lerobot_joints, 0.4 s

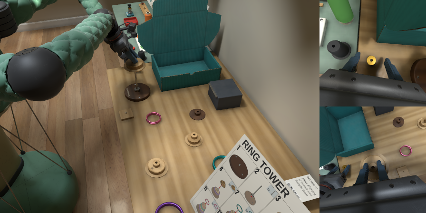R joints 106 6 -100 108 -109 74 87, 661 263 194, 47 17 -87, 33 -94 0, 25. L joints 91 84 -109 133 -139 65 -102, 619 463 35, 57 15 -81, 26 -97 0, 70. Torso joints 553. Base. Camera 963 -679 816, -15 72 -68, 98 18 -2
{"right_j1.pos": 105.5, "right_j2.pos": 6.3, "right_j3.pos": -100.2, "right_j4.pos": 107.9, "right_j5.pos": -108.6, "right_j6.pos": 73.7, "right_j7.pos": 87.5, "right_grip.pos": 23, "left_j1.pos": 90.7, "left_j2.pos": 84.4, "left_j3.pos": -108.9, "left_j4.pos": 133.4, "left_j5.pos": -139.3, "left_j6.pos": 65.1, "left_j7.pos": -102.2, "left_grip.pos": 64, "t1.pos": 553.3, "forward.pos": 0.0, "left.pos": 0.0, "turn_left.pos": 0.0}

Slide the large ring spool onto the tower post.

{"right_j1.pos": 103.1, "right_j2.pos": 5.9, "right_j3.pos": -102.1, "right_j4.pos": 108.0, "right_j5.pos": -111.9, "right_j6.pos": 72.8, "right_j7.pos": 88.9, "right_grip.pos": 0, "left_j1.pos": 90.7, "left_j2.pos": 84.4, "left_j3.pos": -108.9, "left_j4.pos": 133.4, "left_j5.pos": -139.2, "left_j6.pos": 65.0, "left_j7.pos": -102.2, "left_grip.pos": 64, "t1.pos": 553.2, "forward.pos": -0.1, "left.pos": 0.0, "turn_left.pos": 0.0}
